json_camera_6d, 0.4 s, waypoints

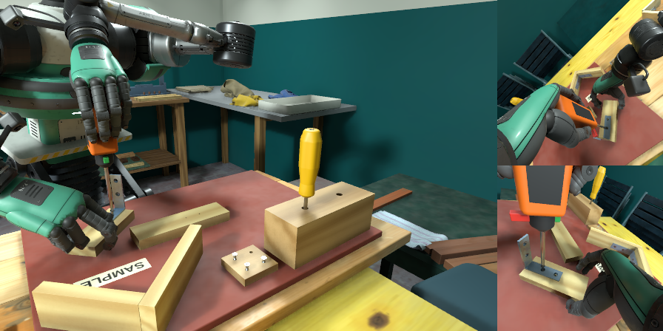R -255 116 513, 13 76 64, 98 -2 -17, 58, tips 15 10 124, 24 83 126, 7 83 125, -10 40 66, -22 39 59. L -251 -58 528, -1 94 35, -48 -31 82, 35, tips 16 -24 124, 21 -75 125, 4 -74 126, -12 -74 122, -28 -71 109. Base. Camera 312, 0 -94 -33
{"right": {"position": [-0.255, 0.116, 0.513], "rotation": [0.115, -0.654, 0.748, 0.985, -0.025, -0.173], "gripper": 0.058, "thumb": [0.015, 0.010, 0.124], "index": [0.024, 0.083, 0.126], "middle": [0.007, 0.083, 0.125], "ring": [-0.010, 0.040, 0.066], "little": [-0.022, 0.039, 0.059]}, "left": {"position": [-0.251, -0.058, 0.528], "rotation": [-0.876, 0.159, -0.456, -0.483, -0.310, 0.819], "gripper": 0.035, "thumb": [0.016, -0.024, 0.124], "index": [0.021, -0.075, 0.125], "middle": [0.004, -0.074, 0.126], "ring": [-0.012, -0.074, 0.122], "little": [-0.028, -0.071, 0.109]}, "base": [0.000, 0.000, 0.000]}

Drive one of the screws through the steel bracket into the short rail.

{"right": {"position": [-0.255, 0.116, 0.513], "rotation": [0.120, -0.655, 0.746, 0.984, -0.019, -0.175], "gripper": 0.057, "thumb": [0.015, 0.010, 0.124], "index": [0.024, 0.083, 0.126], "middle": [0.006, 0.084, 0.125], "ring": [-0.010, 0.040, 0.066], "little": [-0.021, 0.039, 0.059]}, "left": {"position": [-0.250, -0.059, 0.528], "rotation": [-0.881, 0.158, -0.446, -0.473, -0.312, 0.824], "gripper": 0.020, "thumb": [0.017, -0.066, 0.105], "index": [0.020, -0.054, 0.120], "middle": [0.005, -0.056, 0.119], "ring": [-0.013, -0.067, 0.120], "little": [-0.028, -0.071, 0.109]}, "base": [0.000, 0.001, 0.001]}
